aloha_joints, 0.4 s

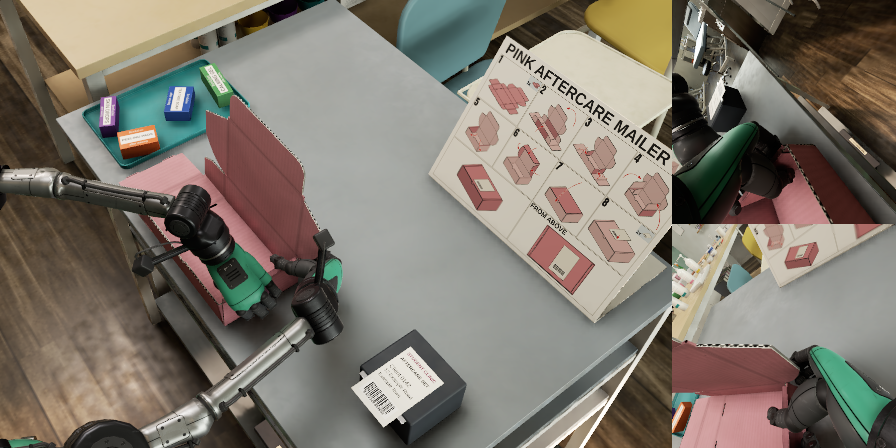R joints 72 25 -52 42 101 -57 35, 706 -124 897, -13 91 -40, 88 -8 -47, 49, tips 15 15 125, 21 79 125, 4 79 125, -12 79 121, -27 82 110. L joints 86 -6 -81 44 80 -60 -51, 610 -128 855, 30 22 -93, 2 97 24, 4, tips 16 -36 123, 20 -55 124, 4 -55 124, -12 -57 121, -27 -63 109. Torso joints 227. Base. Camera 324 -758 1895, 38 50 -78, 80 -60 0
[1.496, -0.110, -1.422, 0.764, 1.400, -1.053, -0.888, 0.04, 0.016, -0.036, 0.123, 0.020, -0.055, 0.124, 0.004, -0.055, 0.124, -0.012, -0.057, 0.121, -0.027, -0.063, 0.109, 1.255, 0.442, -0.905, 0.727, 1.769, -0.997, 0.618, 0.51, 0.015, 0.015, 0.125, 0.021, 0.079, 0.125, 0.004, 0.079, 0.125, -0.012, 0.079, 0.121, -0.027, 0.082, 0.110, 0.227, 0.000, 0.000, 0.000]

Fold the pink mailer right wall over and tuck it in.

[1.490, -0.100, -1.417, 0.776, 1.402, -1.044, -0.895, 0.00, 0.019, -0.068, 0.108, 0.019, -0.037, 0.117, 0.005, -0.046, 0.121, -0.012, -0.055, 0.120, -0.027, -0.062, 0.109, 1.255, 0.442, -0.905, 0.728, 1.769, -0.996, 0.619, 0.51, 0.015, 0.015, 0.125, 0.021, 0.079, 0.125, 0.004, 0.079, 0.125, -0.012, 0.078, 0.121, -0.027, 0.082, 0.110, 0.228, 0.000, 0.000, 0.000]
